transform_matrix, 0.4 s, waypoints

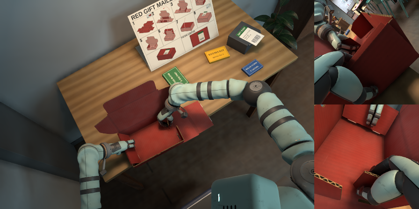R 530 -40 797, -31 -4 -95, 39 91 -17, 0, tips 13 34 103, 17 43 103, 3 44 103. L 530 173 809, 6 -17 -98, 5 98 -17, 26, tips 13 -28 103, 18 -66 105, 4 -67 105. Base. Camera 179 91 1811, 42 -13 -90, -51 -85 -12
right matrix: -0.867 0.387 -0.314 0.530 0.420 0.906 -0.045 -0.040 0.267 -0.171 -0.948 0.797; gripper: 0.000; thumb: 0.013 0.034 0.103; index: 0.017 0.043 0.103; middle: 0.003 0.044 0.103
left matrix: -0.997 0.050 0.063 0.530 0.039 0.985 -0.171 0.173 -0.071 -0.168 -0.983 0.809; gripper: 0.026; thumb: 0.013 -0.028 0.103; index: 0.018 -0.066 0.105; middle: 0.004 -0.067 0.105
base: 0.000 0.000 0.000

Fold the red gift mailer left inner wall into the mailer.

right matrix: -0.867 0.385 -0.317 0.528 0.421 0.906 -0.050 -0.040 0.268 -0.177 -0.947 0.785; thumb: 0.018 0.064 0.084; index: 0.016 0.027 0.094; middle: 0.004 0.036 0.099
left matrix: -0.996 0.059 0.067 0.531 0.049 0.988 -0.148 0.174 -0.075 -0.144 -0.987 0.806; gripper: 0.028; thumb: 0.013 -0.027 0.103; index: 0.018 -0.067 0.105; middle: 0.004 -0.068 0.105
base: 0.001 0.000 0.001
